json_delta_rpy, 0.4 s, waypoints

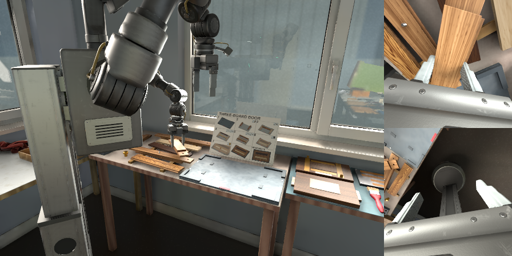R 379 -79 476, 0 0 -100, 0 -100 0, 110. L 453 375 94, -2 -1 -100, 99 -11 -1, 52. Base. Camera 1 -796 593, 40 86 -30, 91 -42 0

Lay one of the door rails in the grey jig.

{"right": {"position": {"x": -0.4, "y": 0.1, "z": 0.1}}, "left": {"position": {"x": 40.0, "y": -89.2, "z": 0.2}, "rotation": {"roll": -0.7, "pitch": -0.3, "yaw": -26.1}, "grip": 0.38}}
